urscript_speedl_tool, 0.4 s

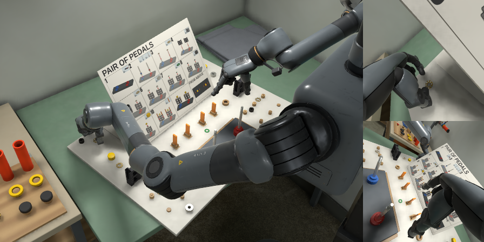R 163 869 1014, -12 99 4, -99 -11 -4, 69, tips 17 -13 122, 29 101 125, 6 44 75, -13 40 67. L -291 1011 938, 0 100 0, 61 0 -80, 18, tips 18 -23 108, 26 -70 109, 6 -44 75, -13 -41 66. Base. Camera 1045, 0 71 71, 100 0 0

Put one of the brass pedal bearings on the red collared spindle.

speedl(in_tool([0.000, 0.000, 0.000, 0.00, 0.00, 0.00]), a=5) # right
rq_move(71) # right
set_thumb([0.000, 0.000, 0.000]) # right
set_index([0.000, 0.000, 0.000]) # right
set_middle([0.000, 0.000, 0.000]) # right
set_ring([0.000, 0.000, 0.000]) # right
speedl(in_tool([-0.001, -0.001, 0.050, 0.00, 0.00, 0.00]), a=5) # left
rq_move(208) # left
set_thumb([0.000, 0.000, 0.000]) # left
set_index([0.000, 0.000, 0.000]) # left
set_middle([0.000, 0.000, 0.000]) # left
set_ring([0.000, 0.000, 0.000]) # left
set_base([0.000, 0.000, 0.000])
